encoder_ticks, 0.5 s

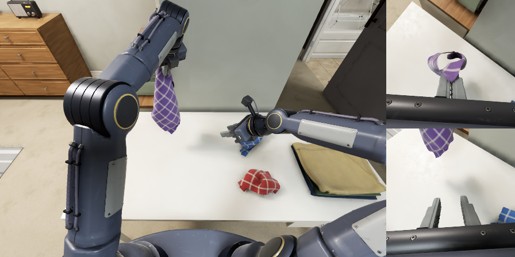R joints 46 23 56 117 -19 21 -33, 484 -129 1067, 46 51 -72, 73 -69 -2, 33. L joints -32 49 -18 41 -24 81 50, 653 102 1216, 37 22 -90, 52 -85 1, 2. Torso joints 566. Base. Head 0 49. Camera 51 -1 1577, 66 0 -75, 0 -100 0
2576,2312,2685,3379,1834,2288,1670,33,1683,2601,1838,2517,1770,2974,2618,2,566,0,0,2048,2049,2603

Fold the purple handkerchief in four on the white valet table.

2402,2291,2508,3318,1726,2443,1829,33,1705,2645,1838,2498,1751,2891,2580,0,566,0,0,2048,2049,2603
